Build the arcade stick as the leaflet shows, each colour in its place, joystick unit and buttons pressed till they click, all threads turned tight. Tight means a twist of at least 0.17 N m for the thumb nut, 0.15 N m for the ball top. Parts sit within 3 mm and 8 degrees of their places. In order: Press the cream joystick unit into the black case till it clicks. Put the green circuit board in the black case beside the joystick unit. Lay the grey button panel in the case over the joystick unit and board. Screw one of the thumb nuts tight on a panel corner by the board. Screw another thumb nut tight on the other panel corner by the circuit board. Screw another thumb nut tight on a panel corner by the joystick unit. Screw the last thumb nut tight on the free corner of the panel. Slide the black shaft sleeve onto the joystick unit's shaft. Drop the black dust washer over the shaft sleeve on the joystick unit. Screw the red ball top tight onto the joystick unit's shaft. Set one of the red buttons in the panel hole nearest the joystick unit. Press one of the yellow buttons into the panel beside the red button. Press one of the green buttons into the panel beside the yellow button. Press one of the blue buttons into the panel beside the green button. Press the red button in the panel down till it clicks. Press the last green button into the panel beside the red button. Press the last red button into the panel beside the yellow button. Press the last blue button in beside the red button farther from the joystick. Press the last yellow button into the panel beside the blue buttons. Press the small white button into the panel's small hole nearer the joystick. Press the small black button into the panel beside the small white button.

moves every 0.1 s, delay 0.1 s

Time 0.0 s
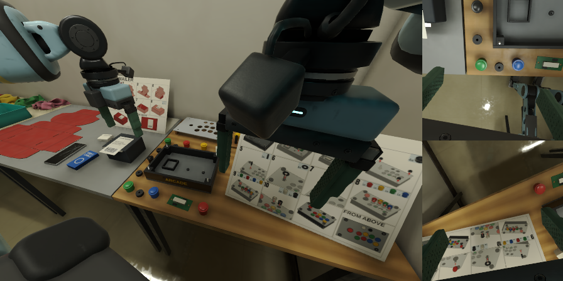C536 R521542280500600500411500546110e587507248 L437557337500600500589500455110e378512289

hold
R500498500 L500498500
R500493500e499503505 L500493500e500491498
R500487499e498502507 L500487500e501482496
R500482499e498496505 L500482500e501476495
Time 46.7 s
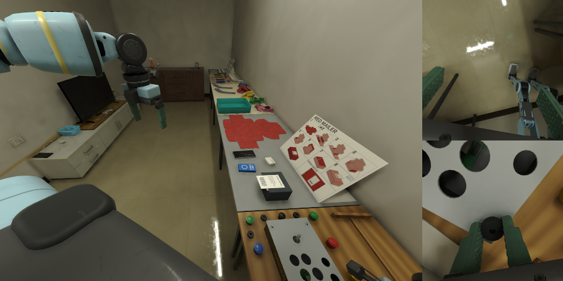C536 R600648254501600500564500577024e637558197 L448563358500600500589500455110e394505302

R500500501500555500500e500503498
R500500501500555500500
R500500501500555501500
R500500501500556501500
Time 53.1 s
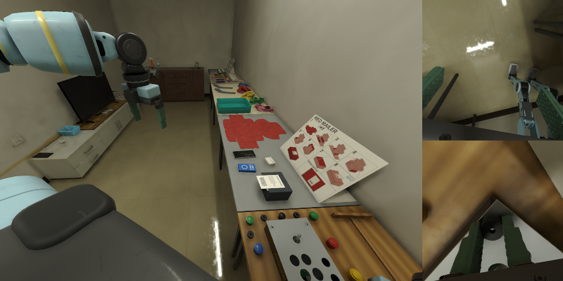C536 R600648254500600499450500414024e637565193 L448562358500600500589500455110e394505302

R500500501500445500500e501495503
R500500500501445500500
R500500500500445500500
R500500499500445500500e500495504
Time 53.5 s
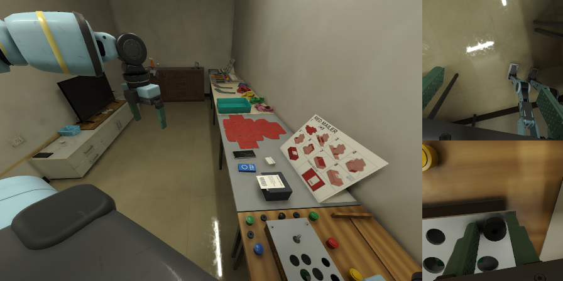C536 R600648254500600500519500402033e637563194 L448563358500600500589500455110e394505302

R500500500500444500500
R500500500500444500500
R500500500500445500500e501495503
R500499500501445500500
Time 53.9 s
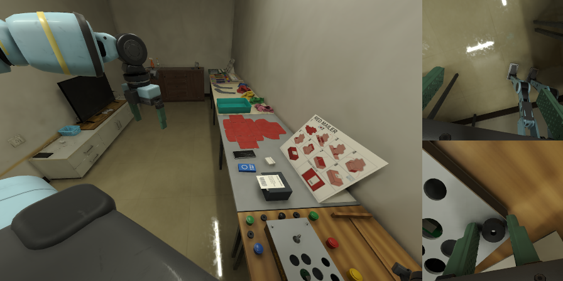C536 R600648254500600499591499459033e637562195 L448563358500600500589500455110e394505302

R500500500500445500500
R500500500500445500500e500495504
R500500500500445500500
R500500500500445500500
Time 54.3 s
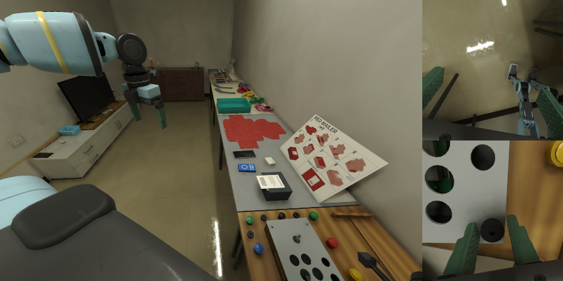C536 R600648254500600500592500540033e637560197 L448563358500600500589500455110e394505302

R500500500500444500500e501494504
R500500500500444500500
R500500500500445500500
R500500500500445500500e500494503
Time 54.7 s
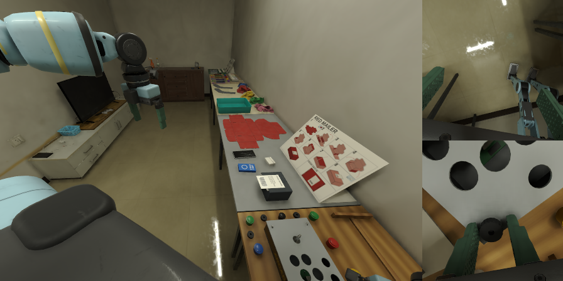C536 R599648254500600500530500595033e637557198 L447562357500600500589500455110e394505302

R501500500500445500500
R501500500500449500500
R500500500500468500500
R500500500500492500486
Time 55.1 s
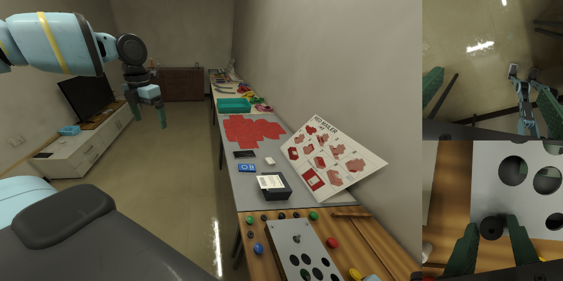C536 R600648254500600500456500590033e637556199 L448563358500600500589500455110e394505302

R499500500500522500500e500500501
R500500500500545500500
R499500502500554500500
R499500502500556500500e500505498
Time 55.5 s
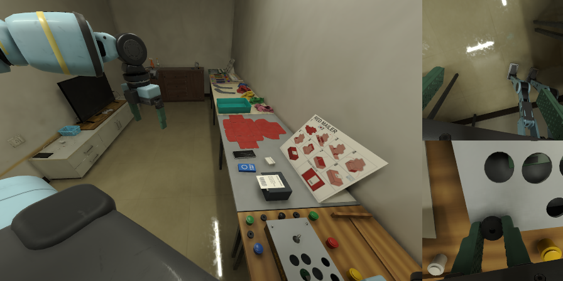C536 R600648254500600499495501600022e637556199 L448563358500600500589501455110e394505302

R499500502501556500496
R499500502501555500500
R499500503501556500500e500504498
R499500503501556500500
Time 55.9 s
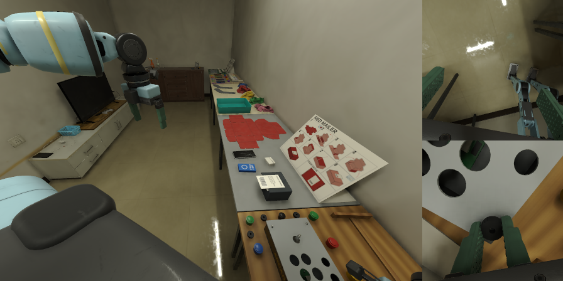C536 R600648253500600499571501570022e637559197 L448562358500600500589501455110e394505302

R499500503501556500500
R500500503501555499500e499504499
R500500503501555499500
R500500504500556500500
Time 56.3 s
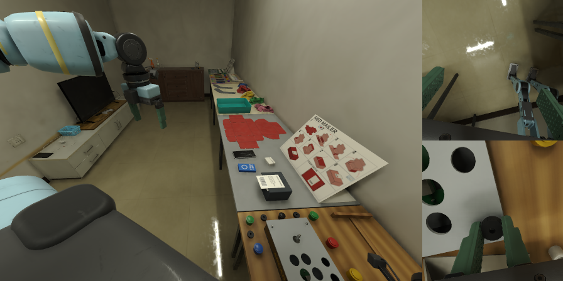C536 R600648253500600499600500504022e637560196 L448562358500600500589500455110e394505302

R500500504500556500500e500504499
R500500504501556499500e500503500
R501500503501556499500e499504499
R501500503501556500500
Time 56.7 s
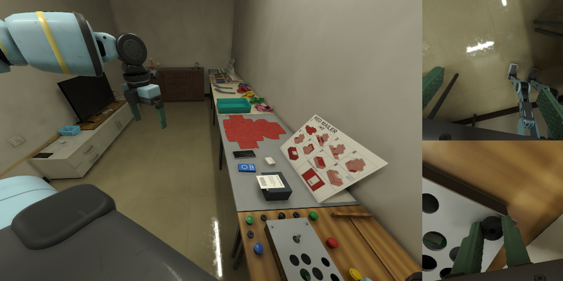C536 R599648254500600499562499421022e637562195 L448563358500600500589501455110e394505302

R501500503500556500500
R501500503500556500500e500504499
R501500503500556500500
R501500502500552500500
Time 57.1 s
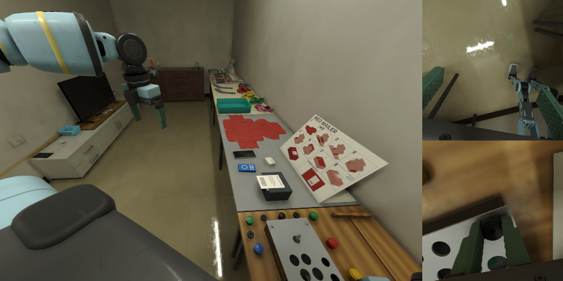C536 R599648254500600499482499402022e637564194 L448563358500600500589501455110e394505302

R501500502500532500500
R501500502500512500500
hold
hold
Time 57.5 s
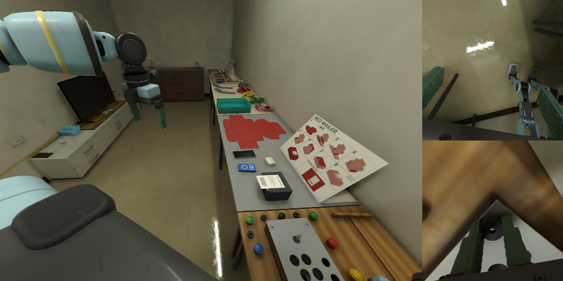C536 R600648254500600499445500416022e636566193 L448562357500600500589500455110e394505302

R501500502500476500510e501495503
R501500502500453500500
R501500502501445500500
R500500500500444500500
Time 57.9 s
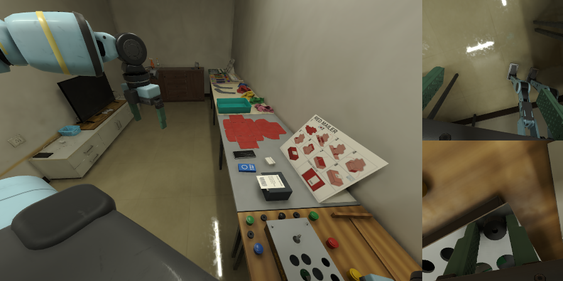C536 R600648254500600500477500403032e637564194 L448562358500600500589500455110e394505302

R500499499500445499500e501494503
R500500500500445500500
R500500500500445500500
R500500500500445500500e501495503
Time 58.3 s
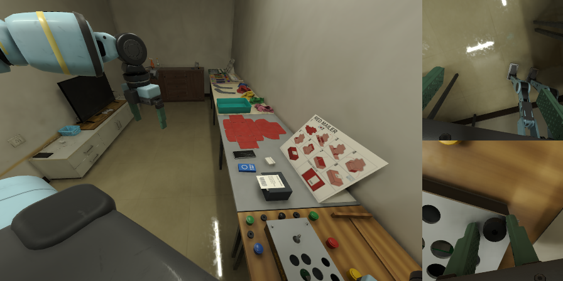C536 R600648254500600500558499418032e637563195 L448563358500600500589500455110e394505302

R500499500500445500500
R500500500500445500500
R500500500500444500500e500494503
R500500500500444500500
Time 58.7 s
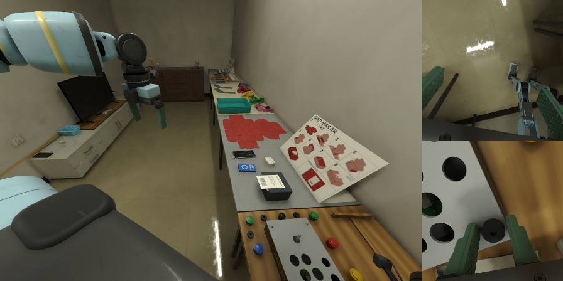C536 R600648254501600499600499499032e637561196 L448563358500600500589500455110e394505302

R500500500500445500500
R500501499500445500500e501495503
R500499500500445500500
R500500500500445500500
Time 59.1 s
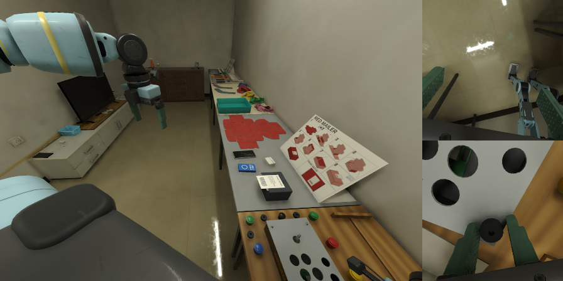C536 R600648254501600500567500574032e637559198 L448563358500600500589501455110e394505302

R500500500500445500500e500494504
R501500500500445500500
R501500500500445500500
R500500500500448500500
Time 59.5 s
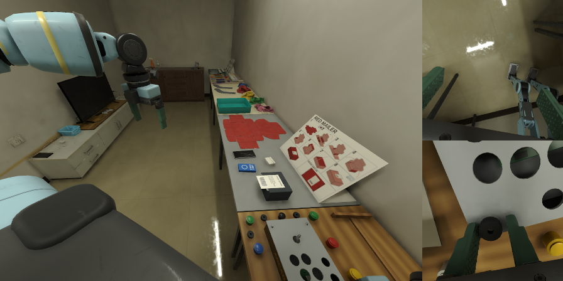C536 R600648254500600500489500599032e637556199 L448563358500600500589500455110e394505302

R500500501500468500500e500495505
R500500500500493500486
R500500500500522500500
R499500500500545500500
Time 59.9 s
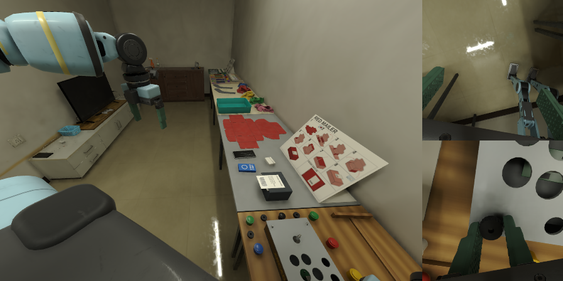C536 R600648254501600500458500591023e637555200 L448563358500600500589500455110e394505302

R499500501500555500500
R498500502500557500500e500504498
R498500502500557500495
R498500503501557500500
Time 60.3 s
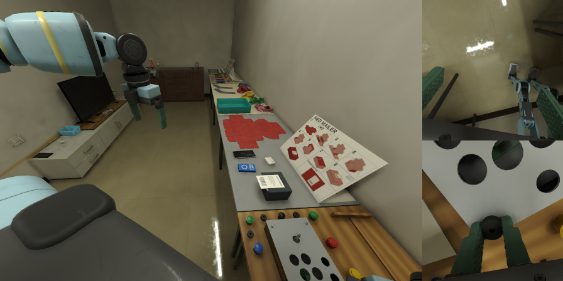C536 R600648254501600499537500593022e637557199 L448563358500600501589500455110e394505302

R499500503501557500500e500504498
R499500503501557500500
R499500504501557500500
R499500504501557500500
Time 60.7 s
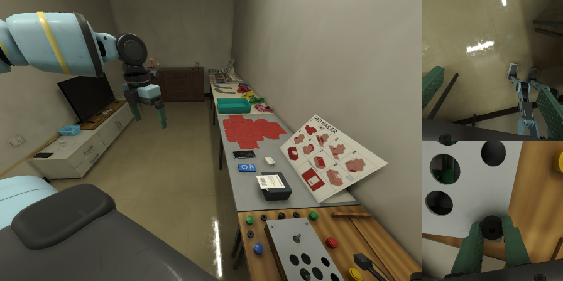C536 R600648254501600499590500543022e637559197 L448563358500600500589501455110e394505302

R500500504501557500500e500503499
R500500504501557500500e500502500
R500500504501557500500e500503498
R501500504501557500500
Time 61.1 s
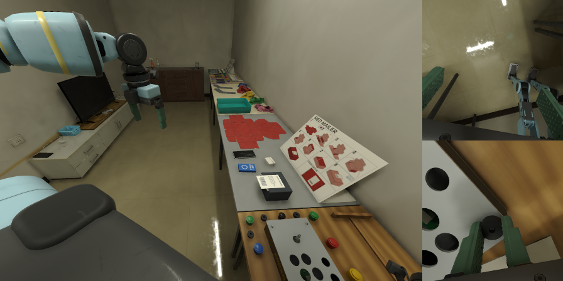C536 R600648253500600499587499451022e637561196 L448563358500600500589500455110e394505302

R501500504501557500500
R501500504501554499500
R501500503501535499500
hold
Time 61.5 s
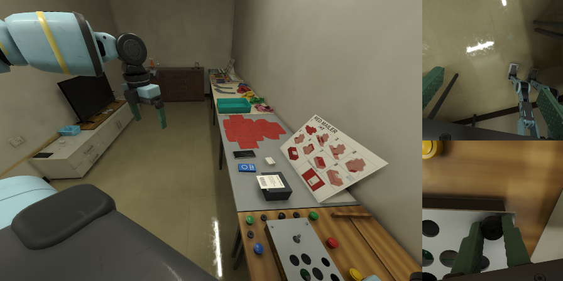C536 R599648254500600499534499406023e637564195 L448563358500600500589500455110e394505302

hold
hold
R501500503501502500510
hold
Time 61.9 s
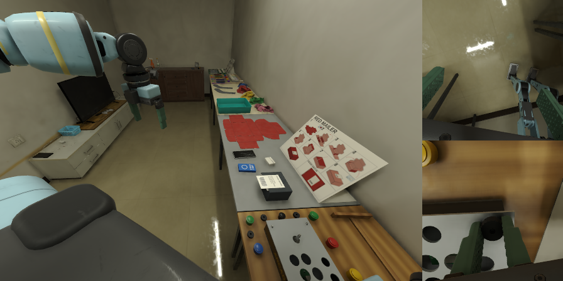C536 R600648254501600499524499403024e637564194 L448563358500600500589500455110e394505302

R500500501500502500500
hold
R500495499
R500485499500500500500e501491497
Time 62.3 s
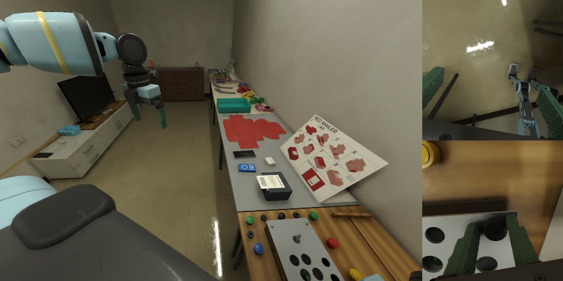C536 R600648254501600500523500403033e637564194 L448563358500600500589500455110e394505302

R494482506499495501503
R482486517497487503500
R469492528495485504500
R460495538496487504500e490506559
